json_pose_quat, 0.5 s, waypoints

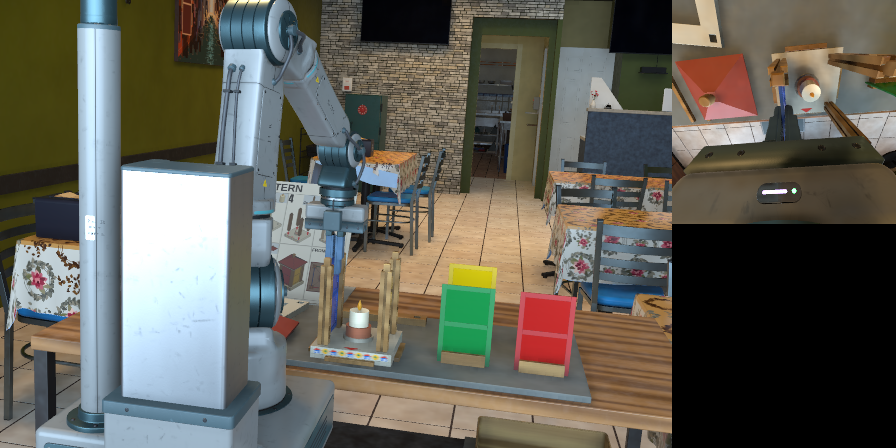R 406 -73 168, 0 0 -100, -2 -100 0, 3. Base. Camera -994 -339 504, 97 18 -17, 20 -98 5
{"arm": {"position": [0.406, -0.073, 0.168], "rotation": [0.002, -1.000, 0.010, 0.001], "gripper": 0.003}, "base": [0.000, 0.000, 0.000]}

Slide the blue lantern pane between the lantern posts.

{"arm": {"position": [0.406, -0.072, 0.162], "rotation": [-0.001, -1.000, 0.010, -0.003], "gripper": 0.000}}
